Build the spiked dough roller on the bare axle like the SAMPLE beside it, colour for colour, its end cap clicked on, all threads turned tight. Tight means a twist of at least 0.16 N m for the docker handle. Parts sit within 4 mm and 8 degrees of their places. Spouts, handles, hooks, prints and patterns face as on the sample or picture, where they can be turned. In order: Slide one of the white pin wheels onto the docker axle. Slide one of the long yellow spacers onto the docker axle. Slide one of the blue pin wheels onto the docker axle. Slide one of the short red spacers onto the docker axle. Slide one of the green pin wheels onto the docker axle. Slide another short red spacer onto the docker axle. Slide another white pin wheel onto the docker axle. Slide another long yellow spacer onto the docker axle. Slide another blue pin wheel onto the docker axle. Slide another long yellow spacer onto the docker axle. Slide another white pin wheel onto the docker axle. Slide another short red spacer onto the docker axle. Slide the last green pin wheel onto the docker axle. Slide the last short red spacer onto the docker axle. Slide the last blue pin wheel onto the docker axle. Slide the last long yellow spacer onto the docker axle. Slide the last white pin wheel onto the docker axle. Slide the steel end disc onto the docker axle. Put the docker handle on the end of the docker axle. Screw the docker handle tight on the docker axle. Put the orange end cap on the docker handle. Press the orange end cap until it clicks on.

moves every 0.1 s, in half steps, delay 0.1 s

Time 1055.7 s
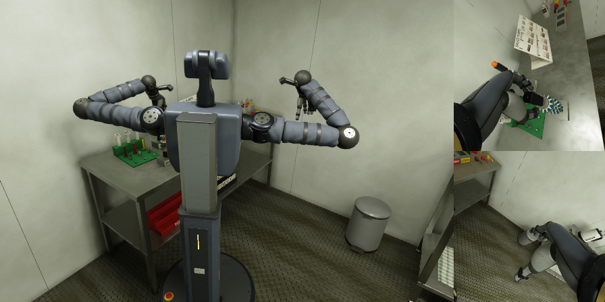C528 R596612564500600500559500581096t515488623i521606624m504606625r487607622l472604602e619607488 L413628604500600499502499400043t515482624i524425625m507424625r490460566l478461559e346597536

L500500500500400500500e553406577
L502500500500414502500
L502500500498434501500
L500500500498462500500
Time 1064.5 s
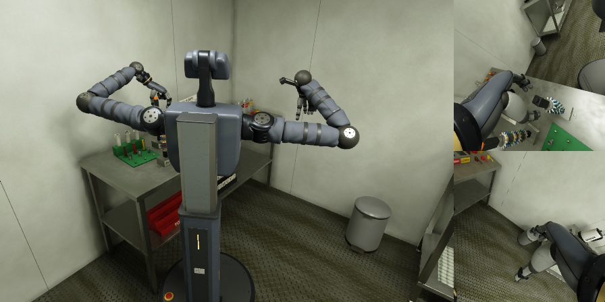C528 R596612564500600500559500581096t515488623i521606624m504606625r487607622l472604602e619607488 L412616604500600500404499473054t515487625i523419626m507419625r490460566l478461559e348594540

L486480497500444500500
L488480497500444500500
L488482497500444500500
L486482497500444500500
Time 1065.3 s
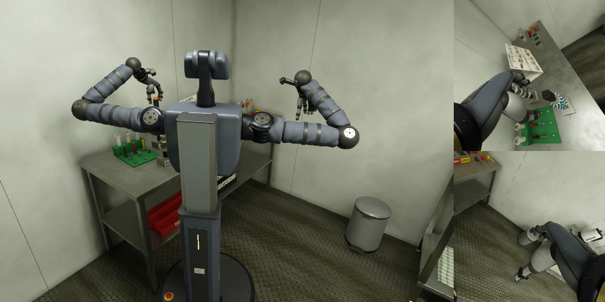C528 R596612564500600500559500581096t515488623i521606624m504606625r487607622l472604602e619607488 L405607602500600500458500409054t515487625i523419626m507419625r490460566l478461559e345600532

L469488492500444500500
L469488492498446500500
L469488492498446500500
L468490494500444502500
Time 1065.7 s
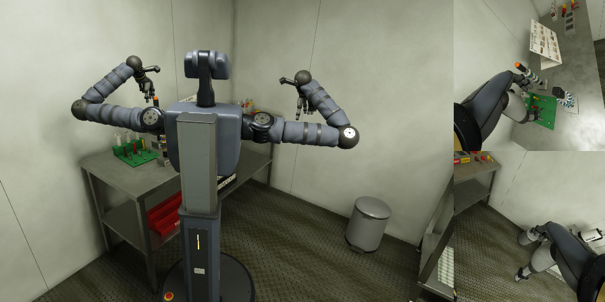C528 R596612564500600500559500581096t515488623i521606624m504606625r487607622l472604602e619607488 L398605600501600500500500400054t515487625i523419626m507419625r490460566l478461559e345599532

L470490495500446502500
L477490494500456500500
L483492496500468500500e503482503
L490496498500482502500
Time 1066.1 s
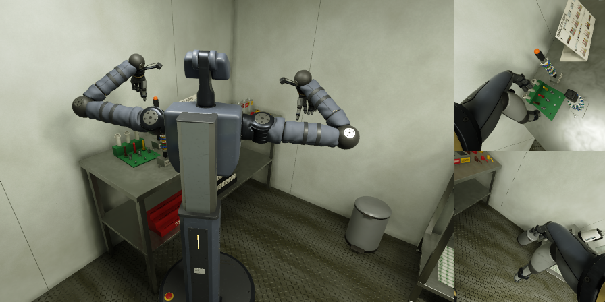C528 R596612564500600500559500581096t515488623i521606624m504606625r487607622l472604602e619607488 L392603599501600500536500407054t515487625i523419626m507419625r490460566l478461559e346597534

hold
hold
hold
B500500499
B500500493
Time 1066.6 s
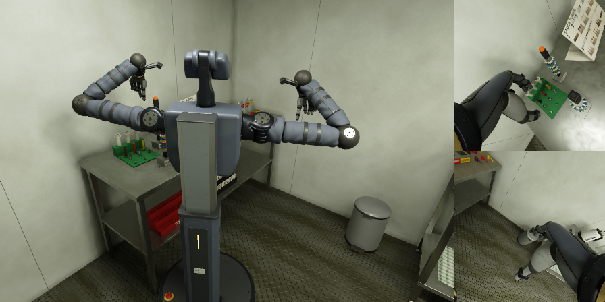C528 R596612564500600500559500581096t515488623i521606624m504606625r487607622l472604602e619607488 L391602599500600500541500409054t515487625i523419626m507419625r490460566l478461559e346595534

B500500480
L502500500 B500500465
R502500499 B500500453
R503500497 L504500501 B500500443
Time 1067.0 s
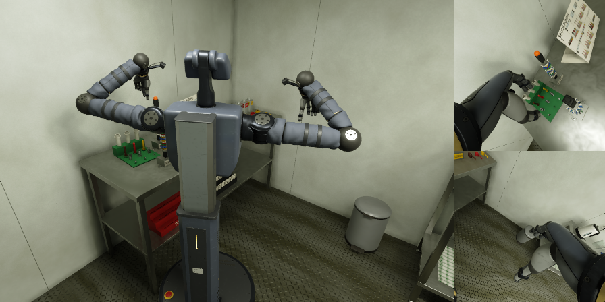C528 R600612557500600500564500577096t515488623i521606624m504606625r487607622l472604602e618607480 L397602604500600500535500406054t515487625i523419626m507419625r490460566l478461559e349595541

R503500497 B500500436
B500500430
L500498500 B500500428
B500500428
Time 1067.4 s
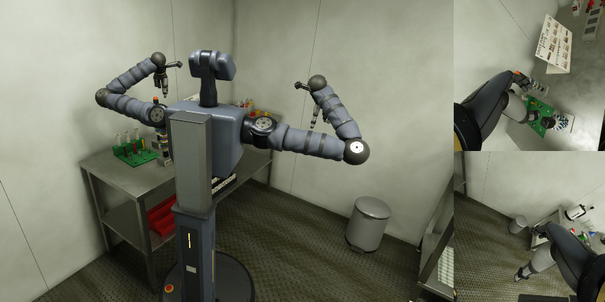C528 R610612533500600500577500563096t515488623i521606624m504606625r487607622l472604602e613607453 L421602618500600500517500401054t515487625i523419626m507419625r490460566l478461559e360595566

B500500432
B500500438
B500500447
B500500457
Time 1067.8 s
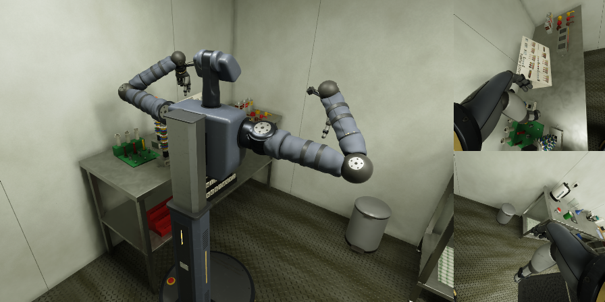C528 R616612504500600500589500546096t515488623i521606624m504606625r487607622l472604602e601607426 L448602628500600500496500400054t515487625i523419626m507419625r490460566l478461559e378594590

R498500501 B500500469
L498500500 B500500483
R499500504 L496500499 B501500495
B504500501
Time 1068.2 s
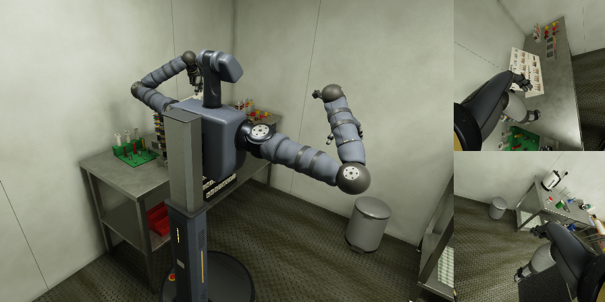C528 R616612491500600500593500537096t515488623i521606624m504606625r487607622l472604602e594607414 L462602630500600500485500401054t515487625i523419626m507419625r490460566l478461559e389594600

B509500502
B515500501
B521500500
B526500500
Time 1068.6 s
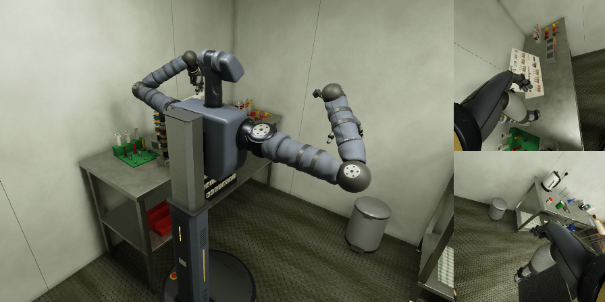C528 R618611494500600500593500537096t515488623i521606624m504606625r487607622l472604602e597607418 L463602633500600500486500401054t515487625i523419626m507419625r490460566l478461559e391595602

B531500500
B535500501
B539500501
L501502502 B544500501
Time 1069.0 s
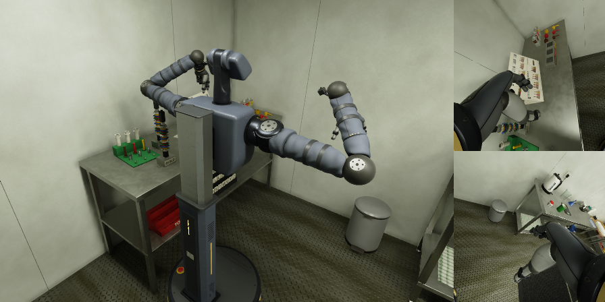C528 R626612505500600500593500537096t515488623i521606624m504606625r487607622l472604602e605607428 L472602643500600500486500401054t515487625i523419626m507419625r490460566l478461559e399595613

B549500500
B552500500
B556500500
B559500501
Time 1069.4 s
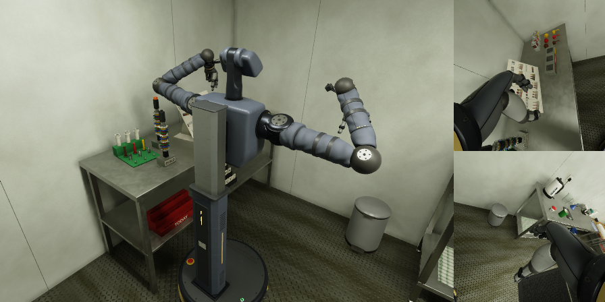C528 R640612522500600500593500537096t515488623i521606624m504606625r487607622l472604602e618607445 L485602660500600500486500401054t515487625i523419626m507419625r490460566l478461559e412595629

B562500501
B564500501
B567500500
B569500500
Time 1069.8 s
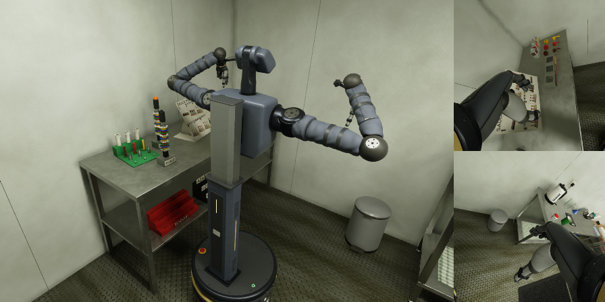C528 R657612543500600500593500537096t515488623i521606624m504606625r487607622l472604602e636607467 L502602682500600500486500401054t515487625i523419626m507419625r490460566l478461559e429595650

B571500501
B571500501
B572500501
B573500501
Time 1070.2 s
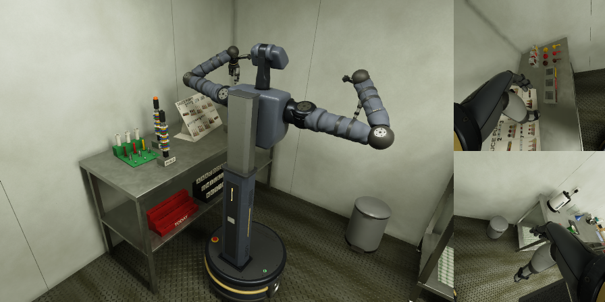C528 R676612568500600500593500537096t515488623i521606624m504606625r487607622l472604602e655607491 L521602706500600500486500401054t515487625i523419626m507419625r490460566l478461559e448595675

B573500501
B572500500
B571500500
B570500501
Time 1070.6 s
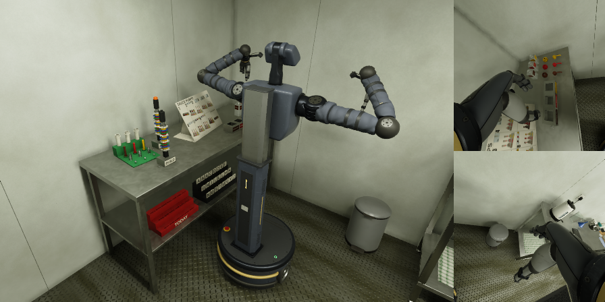C528 R696612594500600500593500537096t515488623i521606624m504606625r487607622l472604602e675607517 L541602732500600500486500401054t515487625i523419626m507419625r490460566l478461559e468595700

B568500501
B566500501
B564500500
B562500500
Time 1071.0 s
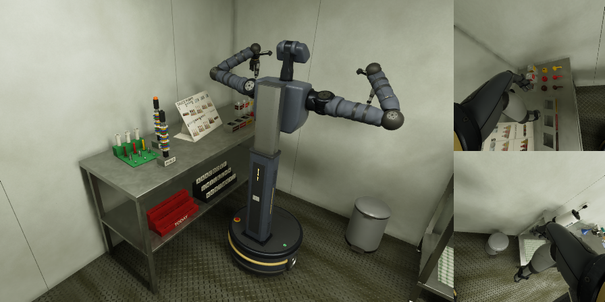C528 R715612619500600500593500538096t515488623i521606624m504606625r487607622l472604602e694607542 L559602756500600500487500401054t515487625i523419626m507419625r490460566l478461559e486595724

B559500501
B555500501
B551500500
B548500500
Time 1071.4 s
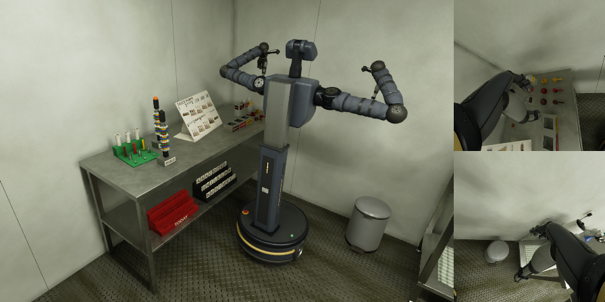C528 R732612640500600500593500538096t515488623i521606624m504606625r487607622l472604602e711607563 L576602777500600500487500401054t515487625i523419626m507419625r490460566l478461559e503595745

B544500501
B539500501
B534500500
B529500500
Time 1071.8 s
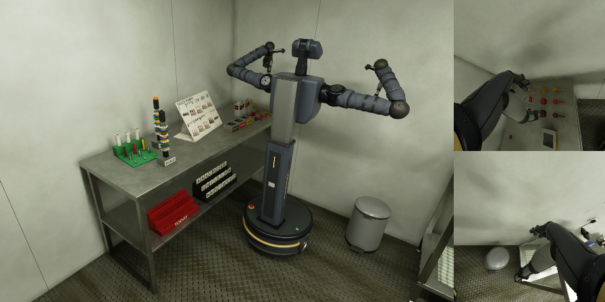C528 R744612656500600500593500538096t515488623i521606624m504606625r487607622l472604602e723607578 L588602793500600500487500401054t515487625i523419626m507419625r490460566l478461559e515595761

B524500500
B520500500
B515500500
B509500500
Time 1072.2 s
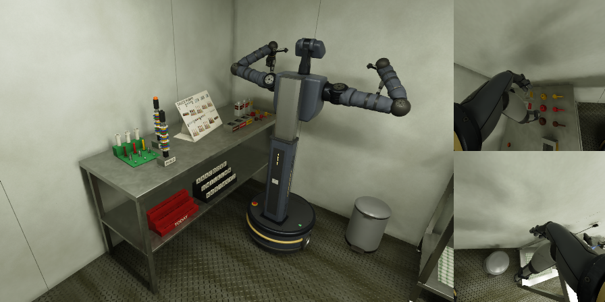C528 R750612665500600500593500538096t515488623i521606624m504606625r487607622l472604602e730607587 L594602801500600500487500401054t515487625i523419626m507419625r490460566l478461559e522595769

hold
hold
hold
hold
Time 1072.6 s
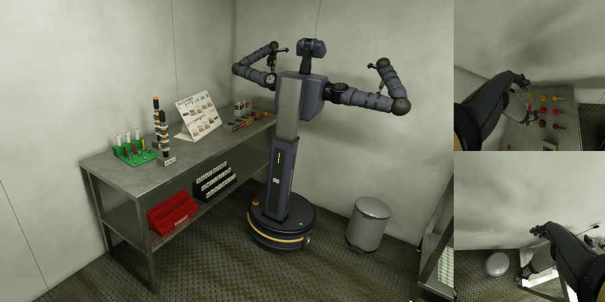C528 R752612666500600500593500538096t515488623i521606624m504606625r487607622l472604602e731607589 L596602803500600500487500401054t515487625i523419626m507419625r490460566l478461559e523595771

hold
L482516512500490500500t500497500i500503500m500503500
L459532523500480500500t500493499m500503499
L439544530500470500500t500498500m500503500
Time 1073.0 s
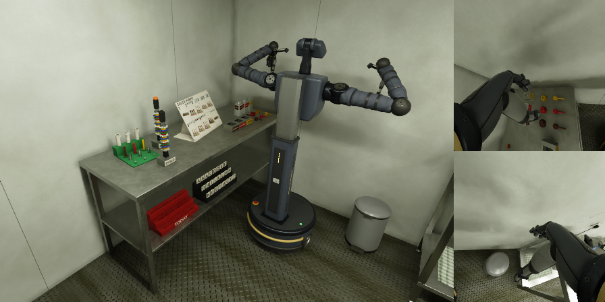C528 R752612666500600500593500538096t515488623i521606624m504606625r487607622l472604602e731607589 L594604804500600500490500401053t515487625i523419626m507419625r490460566l478461559e522596771

L427552537500464500500t500492499i500503499m500504499r500500499
L422556540500462500500t500502500i501500500m500500501r500499500
L420558538500462500500i500499500m500499500
L419556533500462500500r500500501
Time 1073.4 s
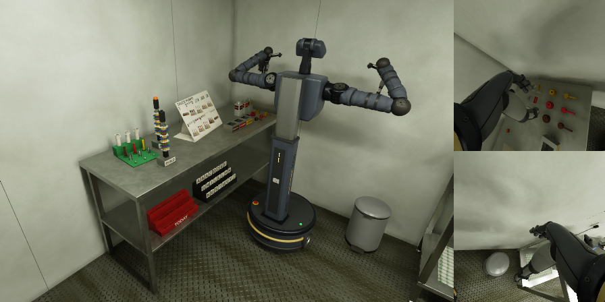C528 R752612666500600500593500538096t515488623i521606624m504606625r487607622l472604602e731607589 L579615812500600500515500401043t515481624i523423625m507423625r490460565l478461559e517608765

L418554531500462502500e485550469
L416552528500462502500e482536465
L415552526502462500500e480518458
L412550521502460500500e476506455
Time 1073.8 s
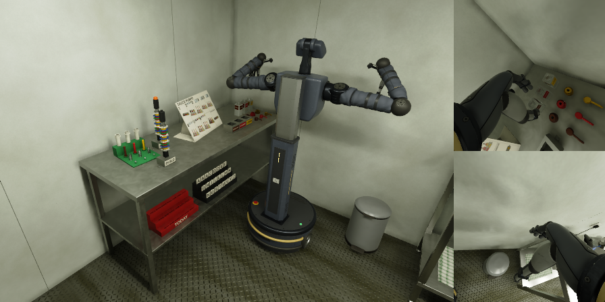C528 R752612666500600500593500538096t515488623i521606624m504606625r487607622l472604602e731607589 L561627819501600499543499410048t515485624i523421625m507421625r490460566l478461559e513618758

L410548514500462500500e480508458
L409546510500462502500e481506460
L410546506501462502500e483502461
L409546502502462500500
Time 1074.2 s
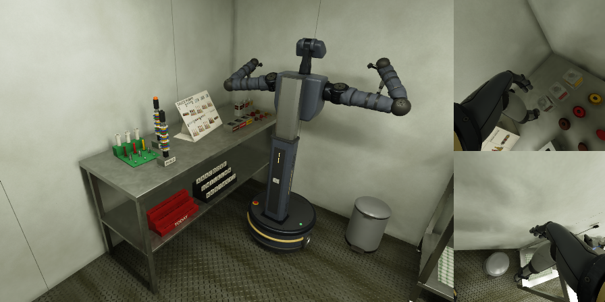C528 R752612666500600500593500538096t515488623i521606624m504606625r487607622l472604602e731607589 L540638823500600499568499427049t515485624i523421625m507421625r490460566l478461559e508620748

L408544497500462500500
L407544493500462500500
L408546489500462502500
L410546488500462502500e496514476
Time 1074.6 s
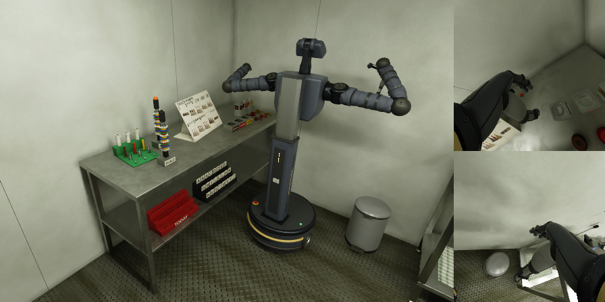C528 R752612666500600500593500538096t515488623i521606624m504606625r487607622l472604602e731607589 L520648822501600500587499450049t515485624i523421625m507421625r490460566l478461559e505622740

L411548484500462500500e497516479
L412550482502462500500e499516481
L412552480500462502500
L416556481500462500500
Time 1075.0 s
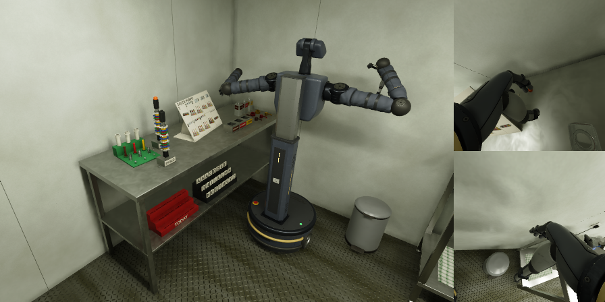C528 R752612666500600500593500538096t515488623i521606624m504606625r487607622l472604602e731607589 L499659819501600500597499477049t515485624i523421625m507421625r490460566l478461559e505625735

L419560479500462500500
L422564480500462502500
L428568484501462502500
L433574487502462500500
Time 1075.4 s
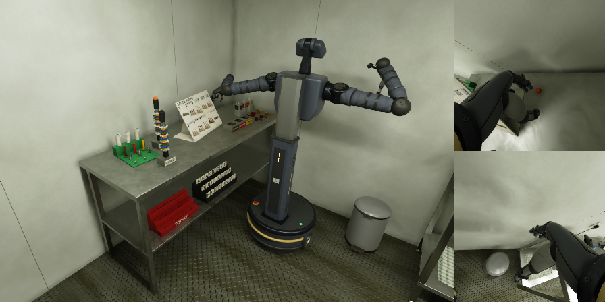C528 R752612666500600500593500538096t515488623i521606624m504606625r487607622l472604602e731607589 L481672815501600499600499507049t515485624i523421625m507421625r490460566l478461559e505626735

L439574489500464500500e514514533
L452558492500472502500
L470540496500480502500
L484522498500490500500
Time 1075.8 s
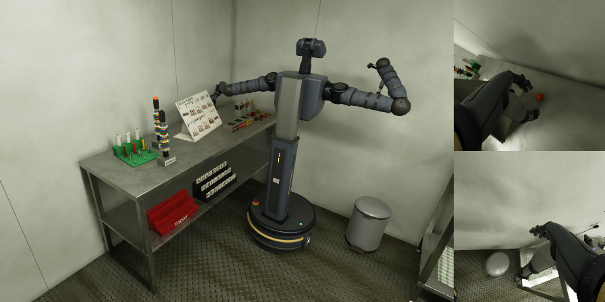C528 R752612666500600500593500538096t515488623i521606624m504606625r487607622l472604602e731607589 L468688812500600500595500533049t515485624i523421625m507421625r490460566l478461559e508628741

L492510498500496500500
hold
L500500500
hold
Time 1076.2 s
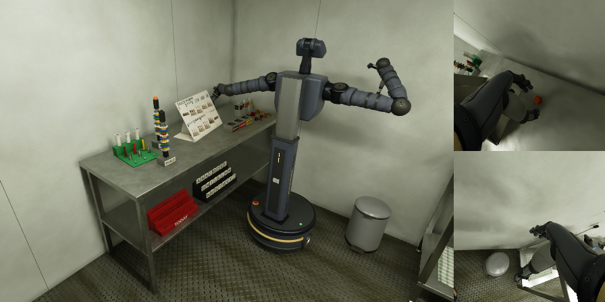C528 R752612666500600500593500538096t515488623i521606624m504606625r487607622l472604602e731607589 L465691812500600500593500537049t515485624i523421625m507421625r490460566l478461559e509628744

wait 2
L498516493t500498500
L495532488502498500500t501488499i500506500m499505499r500500498
L492540490t500496500i500503500m500503500r500500499
L494542492500500500500t501490498i500505499m500505499
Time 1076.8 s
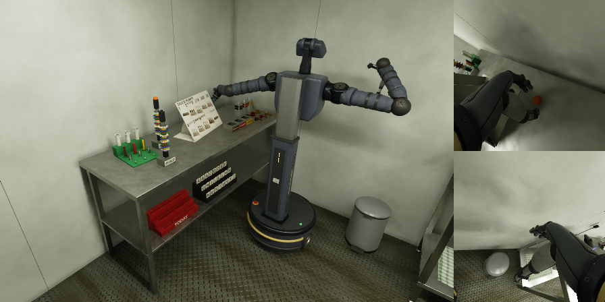C528 R752612666500600500593500538096t515488623i521606624m504606625r487607622l472604602e731607589 L465695811500600500592500538045t515482624i523422625m506422625r490460566l478461559e509630743

L497534495t501478494i499512497m500512497r500499498l501500498
L500522498t499503501i500500501m500501501r500500501l500500501
L502510500i501497501
Lt499517503i501493501m500494502
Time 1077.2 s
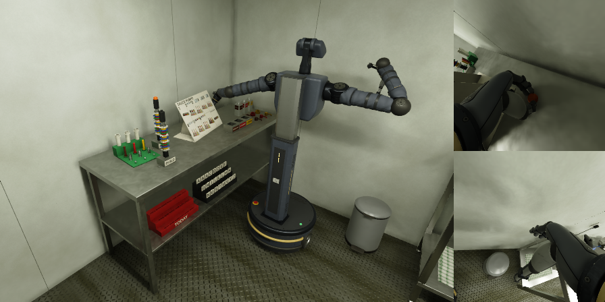C528 R752612666500600500593500538096t515488623i521606624m504606625r487607622l472604602e731607589 L464702810500600500593500538019t516466621i523432624m506432623r490460564l479461558e510632744

Lt500507501i500498500
hold
hold
Lt500493500i500504500m500504500
Lt500486500i500512500m500512500
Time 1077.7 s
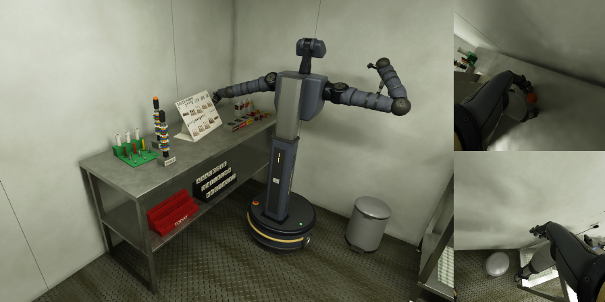C528 R752612666500600500593500538096t515488623i521606624m504606625r487607622l472604602e731607589 L464703810500600500592500538041t515482625i523426625m506426625r490460566l478461560e510632744

Li500512500m500512500
Lt501495499i500502500m500502500l501500499
Lt502482494i499507498m500507497r500500498l501500498
Lt504468486i498514494m499514493r500500497l501500497
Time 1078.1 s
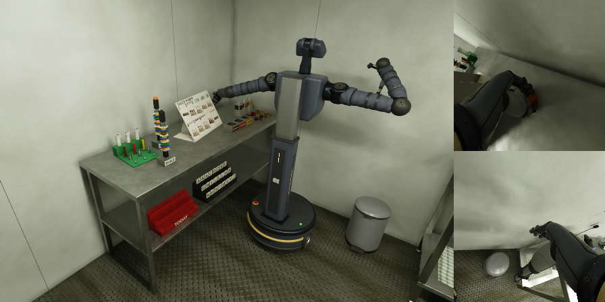C528 R752612666500600500593500538096t515488623i521606624m504606625r487607622l472604602e731607589 L464702810500600500592500538021t515471625i524435626m506435626r490460566l478461560e510632744

Lt504462482i497521492m499519491
Lt504464482i497521492m499520491r500500497l501500497
Lt504463481i497521492m499520490r500500497
Lt504464482l500500498
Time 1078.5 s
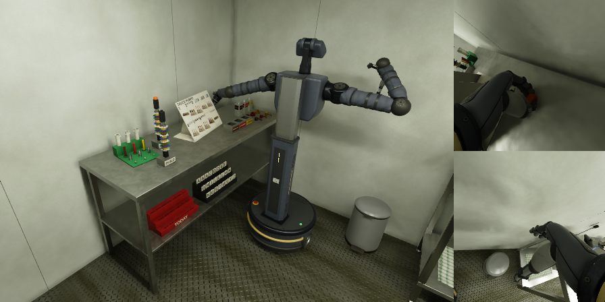C528 R752612666500600500593500538096t515488623i521606624m504606625r487607622l472604602e731607589 L464702810500600500592500538017t515467623i523435625m506435625r490460563l479461557e510632744

Lt504466483i498520492m500518491r500500497l500500498
L500496500t503468485i498519493m502517492l500500498
L502478500500506500500t503469486i498518494m502516493r500499497l500499498
L505458503500514500500t502471487i497516494m500515493l500499498
